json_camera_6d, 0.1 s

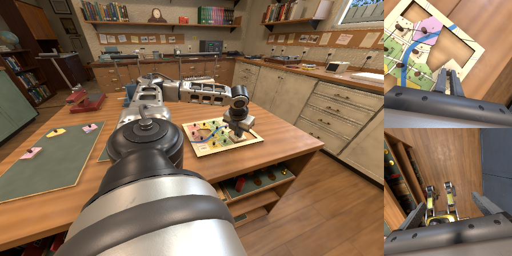R 300 147 -83, 0 82 57, 31 54 -78, 110. L 211 26 582, 27 62 74, 69 41 -59, 10. Base. Head 72 35. Camera 404, 0 -82 -57
{"right": {"position": [0.300, 0.147, -0.083], "rotation": [0.952, -0.175, 0.251, 0.307, 0.544, -0.781], "gripper": 0.110}, "left": {"position": [0.211, 0.026, 0.582], "rotation": [0.670, -0.672, 0.314, 0.691, 0.412, -0.593], "gripper": 0.010}, "base": [0.000, 0.000, 0.000], "head": [1.259, 0.608]}

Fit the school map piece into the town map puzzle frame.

{"right": {"position": [0.300, 0.147, -0.083], "rotation": [0.952, -0.175, 0.251, 0.307, 0.544, -0.781], "gripper": 0.110}, "left": {"position": [0.211, 0.033, 0.587], "rotation": [0.670, -0.673, 0.314, 0.691, 0.412, -0.593], "gripper": 0.000}, "base": [0.000, 0.000, 0.000], "head": [1.259, 0.608]}
